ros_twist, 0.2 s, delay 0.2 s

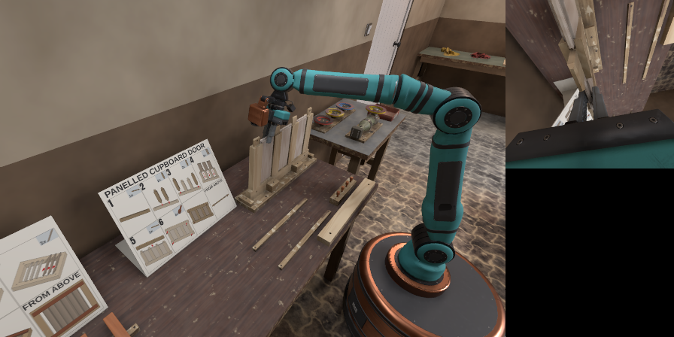R 721 328 268, 0 34 -94, -100 1 0, 11. Base. Camera 195 1075 774, 51 -64 -58, -77 -64 3

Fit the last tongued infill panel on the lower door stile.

twist: {linear: {x: 0.000, y: 0.001, z: -0.004}, angular: {x: 0.00, y: 0.00, z: 0.00}}
gripper: {position: 0.026}
cmd_vel: {linear: {x: 0.000, y: 0.000}, angular: {z: 0.00}}
